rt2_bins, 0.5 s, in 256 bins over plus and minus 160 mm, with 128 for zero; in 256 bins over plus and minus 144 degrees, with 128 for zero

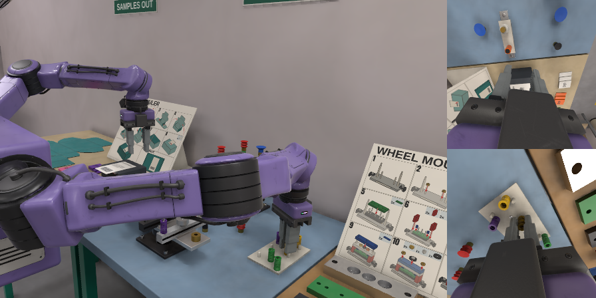R 576 -372 31, 0 0 -100, -37 -93 0, 14. L 492 147 172, 0 -1 -100, -96 27 0, 38. Base. Camera -80 -779 477, 69 67 -27, 70 -71 4

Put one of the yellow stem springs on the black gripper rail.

0 117 140 156 128 128 128 255 128 128 128 128 128 128 152 128 128 128
